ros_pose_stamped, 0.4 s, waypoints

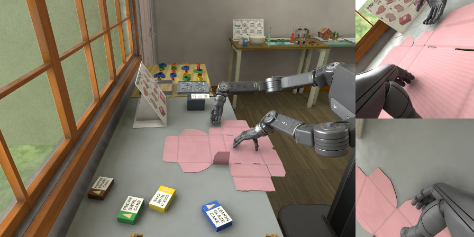R 661 -213 58, 16 98 -9, 25 -13 -96, 44, tips 13 11 104, 18 68 106, 3 68 105, -10 68 102, -23 70 92. L 528 5 13, 5 0 -100, -93 36 -5, 81, tips 13 11 102, 17 -89 104, 3 -89 106, -11 -90 102, -23 -88 86. Base. Camera 816 990 706, 3 -88 -48, -100 -3 -2
right_pose: {position: {x: 0.6615, y: -0.2129, z: 0.0577}, orientation: {x: -0.737, y: -0.040, z: -0.142, w: 0.659}}
right_gripper: {position: 0.0441}
right_thumb: {thumb_x: 0.0125, thumb_y: 0.0111, thumb_z: 0.1044}
right_index: {index_x: 0.0176, index_y: 0.0677, index_z: 0.1056}
right_middle: {middle_x: 0.0031, middle_y: 0.0681, middle_z: 0.1053}
right_ring: {ring_x: -0.0104, ring_y: 0.0680, ring_z: 0.1023}
right_little: {little_x: -0.0230, little_y: 0.0698, little_z: 0.0919}
left_pose: {position: {x: 0.5284, y: 0.0046, z: 0.0132}, orientation: {x: -0.565, y: 0.825, z: -0.015, w: 0.019}}
left_gripper: {position: 0.0806}
left_thumb: {thumb_x: 0.0127, thumb_y: 0.0109, thumb_z: 0.1023}
left_index: {index_x: 0.0173, index_y: -0.0889, index_z: 0.1043}
left_middle: {middle_x: 0.0034, middle_y: -0.0893, middle_z: 0.1062}
left_ring: {ring_x: -0.0106, ring_y: -0.0899, ring_z: 0.1019}
left_little: {little_x: -0.0233, little_y: -0.0881, little_z: 0.0856}
base: {forward: 0.0000, left: 0.0000, turn_left: 0.000}

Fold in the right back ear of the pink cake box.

right_pose: {position: {x: 0.6654, y: -0.2138, z: 0.0574}, orientation: {x: -0.737, y: -0.039, z: -0.141, w: 0.659}}
right_gripper: {position: 0.0440}
right_thumb: {thumb_x: 0.0127, thumb_y: 0.0115, thumb_z: 0.1046}
right_index: {index_x: 0.0176, index_y: 0.0678, index_z: 0.1056}
right_middle: {middle_x: 0.0031, middle_y: 0.0678, middle_z: 0.1045}
right_ring: {ring_x: -0.0104, ring_y: 0.0679, ring_z: 0.1023}
right_little: {little_x: -0.0229, little_y: 0.0702, little_z: 0.0919}
left_pose: {position: {x: 0.5262, y: 0.0040, z: 0.0100}, orientation: {x: -0.560, y: 0.818, z: -0.073, w: 0.108}}
left_gripper: {position: 0.0695}
left_thumb: {thumb_x: 0.0127, thumb_y: -0.0006, thumb_z: 0.1058}
left_index: {index_x: 0.0173, index_y: -0.0824, index_z: 0.1064}
left_middle: {middle_x: 0.0036, middle_y: -0.0862, middle_z: 0.1063}
left_ring: {ring_x: -0.0106, ring_y: -0.0898, ring_z: 0.1016}
left_little: {little_x: -0.0233, little_y: -0.0883, little_z: 0.0858}
base: {forward: 0.0000, left: 0.0001, turn_left: 0.000}
